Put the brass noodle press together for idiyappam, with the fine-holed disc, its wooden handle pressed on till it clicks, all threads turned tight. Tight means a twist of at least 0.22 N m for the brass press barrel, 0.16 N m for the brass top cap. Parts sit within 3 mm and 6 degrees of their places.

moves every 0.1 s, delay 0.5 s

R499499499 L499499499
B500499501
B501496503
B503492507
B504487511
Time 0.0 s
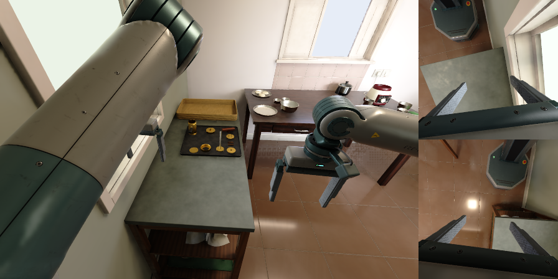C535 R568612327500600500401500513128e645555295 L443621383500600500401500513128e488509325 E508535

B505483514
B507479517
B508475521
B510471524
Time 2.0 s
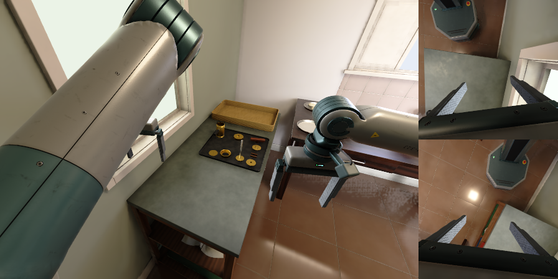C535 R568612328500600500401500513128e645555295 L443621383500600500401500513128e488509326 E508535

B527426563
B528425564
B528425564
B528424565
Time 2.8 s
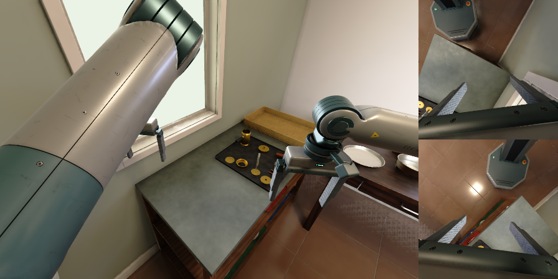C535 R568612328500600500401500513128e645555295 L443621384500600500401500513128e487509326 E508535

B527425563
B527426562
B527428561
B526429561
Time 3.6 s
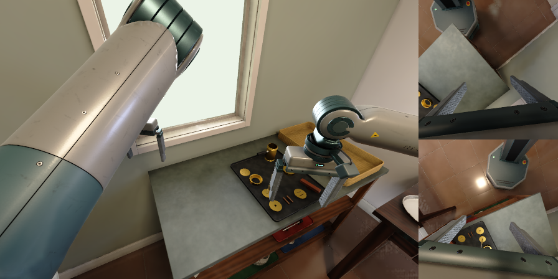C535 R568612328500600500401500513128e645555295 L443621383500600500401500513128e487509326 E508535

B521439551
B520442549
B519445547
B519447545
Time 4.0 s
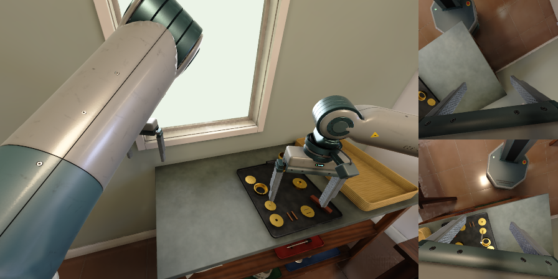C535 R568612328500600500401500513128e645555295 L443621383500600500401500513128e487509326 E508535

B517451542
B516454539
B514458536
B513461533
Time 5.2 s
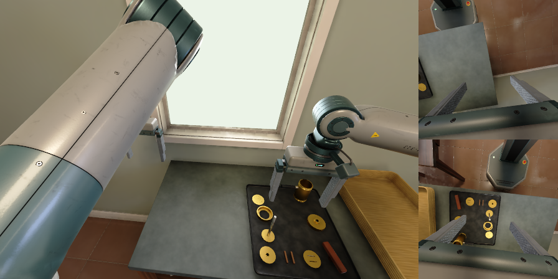C535 R568612327500600500401500513128e645555295 L443621383500600500401500513128e487509325 E508535

hold
hold
hold
hold
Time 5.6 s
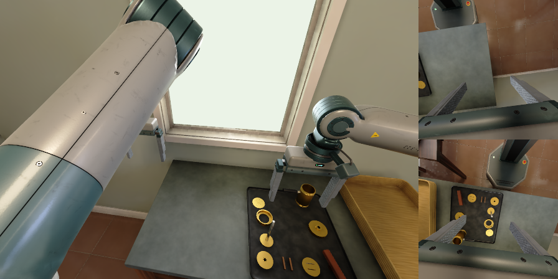C535 R568612327500600500401500513128e645555295 L443621383500600500401500513128e487509325 E508535

hold
hold
E490505
E464517
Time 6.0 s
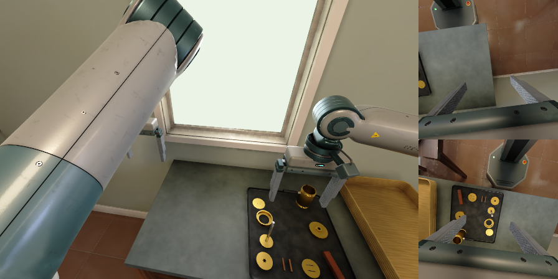C535 R568612327500600500401500513128e645555295 L443621383500600500401500513128e488509325 E508535

E430533
E401547
E389554
E398549
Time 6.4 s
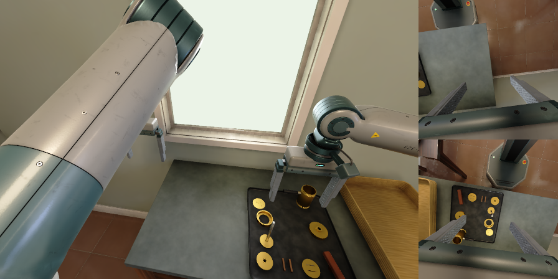C535 R568612328500600500401500513128e645555296 L442621383500600500401500513128e487509325 E508535

E427535
hold
hold
hold
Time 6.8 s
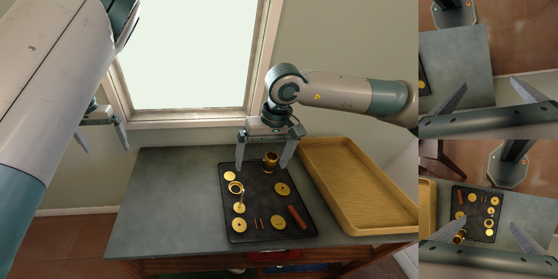C544 R532608343500600500402500480128e616551338 L395618355500600500402500480128e457506315 E489545

hold
hold
hold
R495510505500510500460
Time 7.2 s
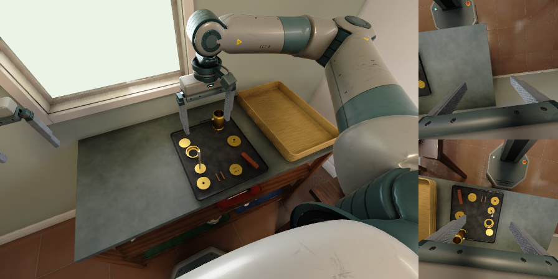C551 R503606347500600500410500457128e585549363 L368615325500600500410500457128e437503302 E475551

R489523513500522500460
R481541523500537500461
R476552530501547500500
R472560534501554500500
R471562536501557500500
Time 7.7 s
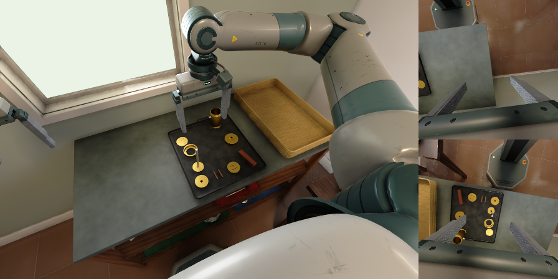C551 R502606348500600500409500458113e585549363 L367615324500600500410500456128e436503301 E474552

R471563537501558500500e474536501
R471563537501558500500e471535500
R471564537501558500500
R471564536501558501500
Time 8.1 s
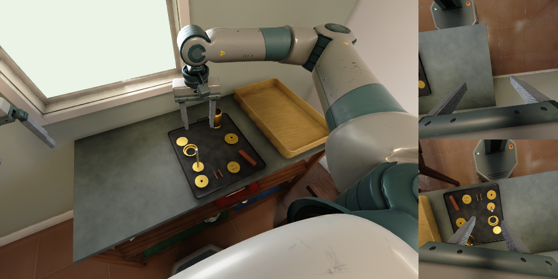C551 R495621357500600499400500502074e579558364 L367615324500600500410500456128e436503301 E474552

R471564537502559501500
R471563537502558501500
R473559535502555500500
R475553531501549500500
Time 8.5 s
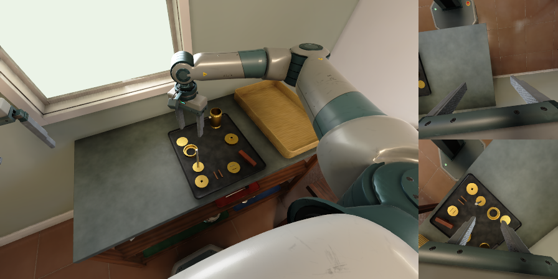C551 R486642369501600499422501562074e570569364 L367615324500600500410500456128e437503301 E474552

R480541524501539501500
R486529517502528501500
R492516509502516501500
hold
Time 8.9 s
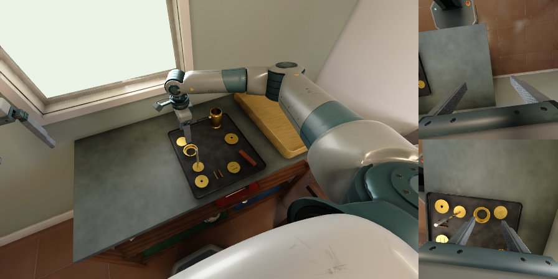C551 R477662381501600499475501597074e559582362 L367615324500600500410500456128e437503301 E474552

R499501501
hold
hold
hold
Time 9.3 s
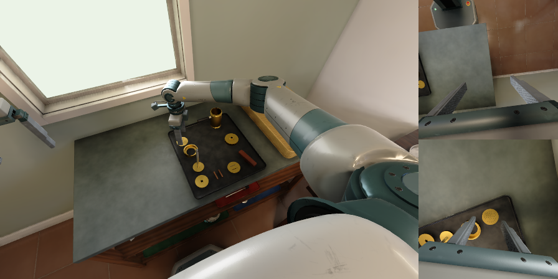C551 R472674387500600499511501599074e551588360 L367615324500600500410500456128e437503301 E474552

hold
R500498498
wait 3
R501505499
R501511500
R501518500
R500521500
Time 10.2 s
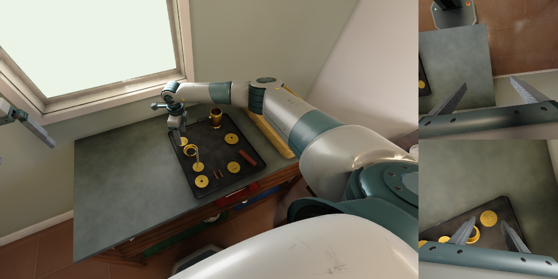C551 R471674388500600500513500599074e550589360 L367615324500600500410500456128e437503301 E474552

R500518500
R500514499
R500509499
R500506498
R500503499
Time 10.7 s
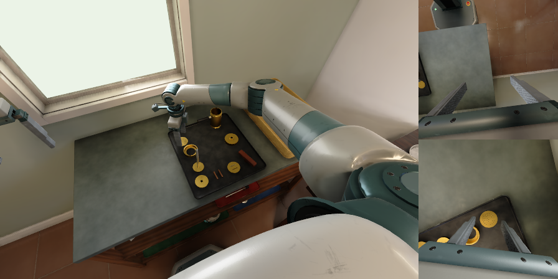C551 R472678388500600500513500599074e549591359 L367615324500600500410500456128e437503301 E474552

hold
hold
R500501499500500500476
hold
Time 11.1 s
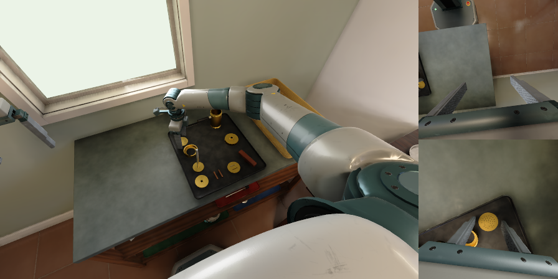C551 R472683388500600500513500599074e548593358 L367615324500600500410500456128e437503301 E474552

hold
hold
R501499499500499500500
R501487499500493500500
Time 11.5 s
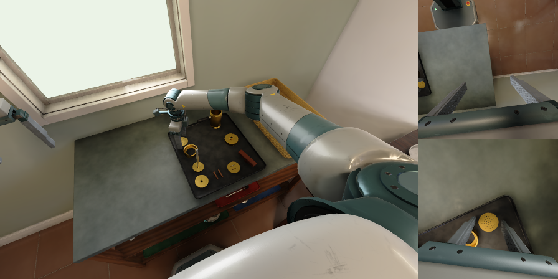C551 R471683388500600500513500599074e548593358 L367615324500600500410500456128e437503301 E474552

R501472498500484500490
R503450496500468500500
R506437490500454500500
R516442478500444500500
R526459466500441500500
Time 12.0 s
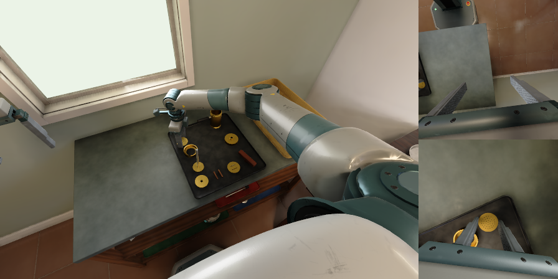C551 R471683388500600500512500599057e548593358 L367615324500600500410500456128e437503301 E474552

R532490459499442499500
R531514460499447499500
R522526471499458499500
R513525482499471499500
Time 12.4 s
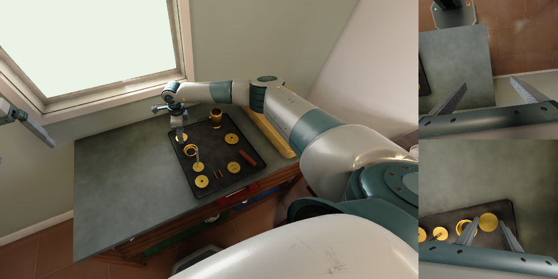C551 R473669387500600501477499597056e554583362 L367615324500600500410500456128e437503301 E474552

R505516492499484500500
R502508496
hold
hold
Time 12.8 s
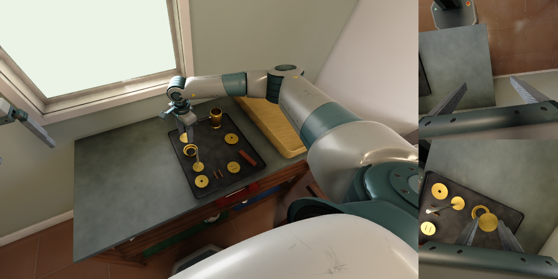C551 R481665375500600501424499565056e565582362 L367615324500600500410500456128e436503301 E474552

R500499499
hold
R499502499
R499509499
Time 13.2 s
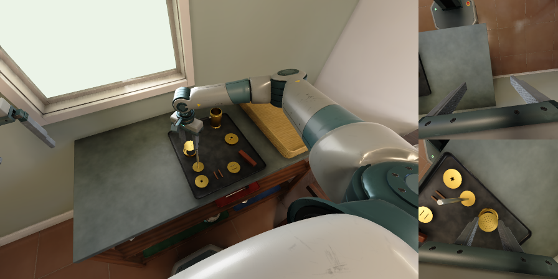C551 R484671372500600500413500549056e566583362 L367615324500600500410500456128e437503301 E474552

R500515499
R500518499501500500500
R500516499
R500512498
R500508499
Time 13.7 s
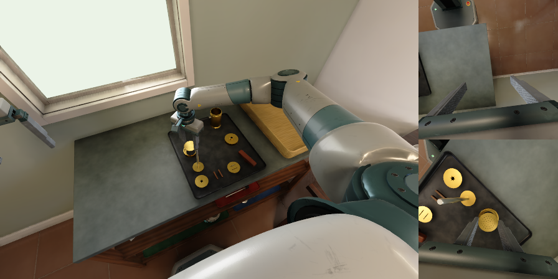C551 R484671372500600499413500549056e566584361 L367615324500600500410500456128e437503301 E474552

hold
R500502499
hold
hold
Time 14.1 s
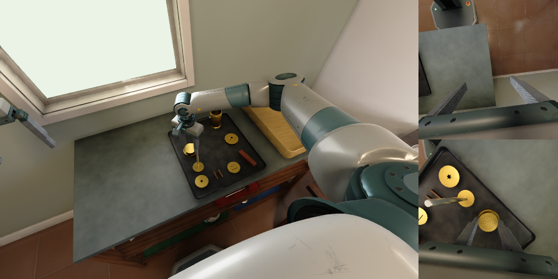C551 R484677372500600500413500549056e565587361 L367615324500600500410500456128e437503301 E474552

hold
R500499499500500500520
hold
hold
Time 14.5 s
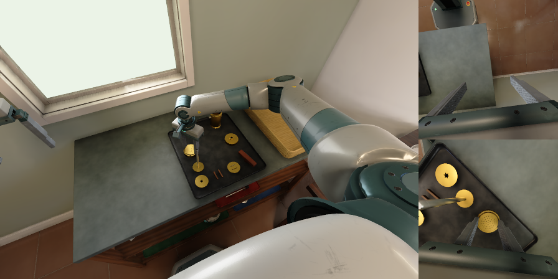C551 R484679372500600500413500549056e565588360 L367615324500600500410500456128e437503301 E474552

hold
R500497499500499500500
R502487502500496500500
R506475507500491500500
